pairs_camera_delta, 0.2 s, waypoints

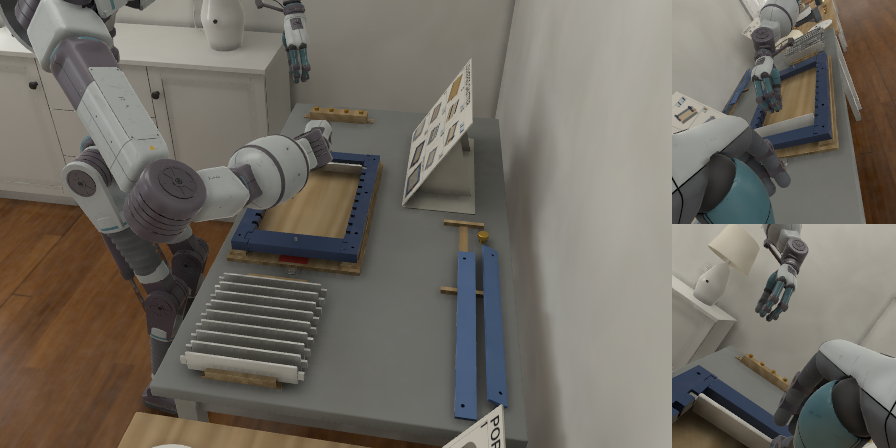R -42 -188 1674, 10 40 91, 13 -91 39, 12, tips 21 41 153, 28 73 154, 6 73 154. L -124 -467 1895, 0 81 59, -31 -56 77, 50, tips 22 -23 153, 29 -93 155, 6 -93 154. Base. Camera 1736, 0 -81 -59

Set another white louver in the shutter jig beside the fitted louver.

R: position x=-12 y=+26 z=-52 rotation rx=-2.9 ry=-0.3 rz=+0.5 grip=+1 thumb thumb_x=+1 thumb_y=+1 thumb_z=+0 index index_x=+1 index_y=+1 index_z=+0 middle middle_x=+0 middle_y=+0 middle_z=+0 | L: position x=+0 y=+0 z=+0 grip=+1 thumb thumb_x=+0 thumb_y=+0 thumb_z=+0
